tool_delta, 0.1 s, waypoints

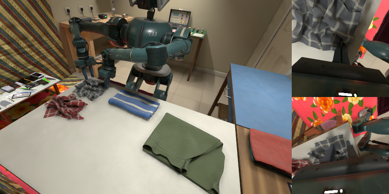R -338 484 791, 13 99 -11, 58 2 81, 36. L -211 501 720, -16 99 -2, 37 8 93, 2. Base. Camera 1275, 4 62 78, 100 -7 0

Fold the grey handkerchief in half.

R504500514499503495500 L500500502499500500501 B500500500
